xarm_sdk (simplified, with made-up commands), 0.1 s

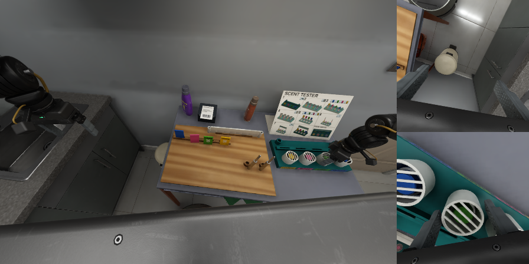R 355 -692 68, 0 0 -100, -61 79 0, 71. L 415 395 338, 0 0 -100, 4 100 0, 110. Base. Camera 122 -5 713, 57 -4 -82, -8 -100 0
right.set_servo_cartesian([354.7, -692.3, 68.0, -180.0, 0.1, -142.1])
right.set_gripper_position(546)
left.set_servo_cartesian([414.6, 394.6, 337.8, 179.9, 0.0, 177.5])
left.set_gripper_position(850)
base.move(0.0, 0.0, 0.0)

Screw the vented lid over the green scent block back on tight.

right.set_servo_cartesian([355.1, -691.7, 67.7, -179.9, 0.1, -110.7])
left.set_servo_cartesian([414.6, 394.6, 337.4, 179.9, 0.0, 177.5])
